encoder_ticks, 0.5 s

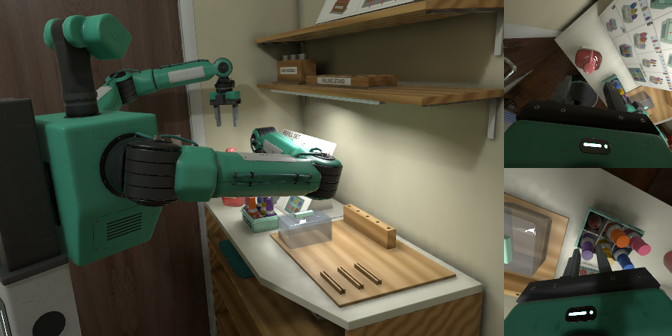R joints 77 19 -79 87 -102 97 61, 613 -30 901, -1 -1 -100, -10 100 -1, 30. L joints 114 34 -103 72 109 -96 -124, 698 253 1129, 1 -1 -100, 33 -94 1, 64. Torso joints 596. Base. Camera -316 -936 1347, 67 70 -25, 71 -70 -6
2929,2260,1150,3042,883,3151,2745,30,3346,2433,872,2864,3284,956,637,64,596,0,0,2048

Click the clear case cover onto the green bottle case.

2947,2291,1171,3067,906,3178,2784,36,3346,2432,872,2864,3284,957,638,64,596,0,0,2048
